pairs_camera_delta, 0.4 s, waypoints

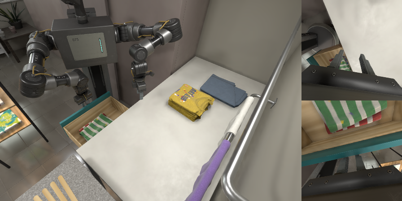R -470 36 1154, -14 62 77, -65 53 -55, 21. L -69 -37 1017, -4 70 72, 33 69 -65, 49. Base. Camera 1649, 4 -70 -72

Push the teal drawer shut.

R: position x=+20 y=+11 z=-10 rotation rx=-0.2 ry=+0.2 rz=-0.2 | L: position x=-1 y=+0 z=+0 grip=+1 | base forward=-1 left=+0 turn_left=+0.0
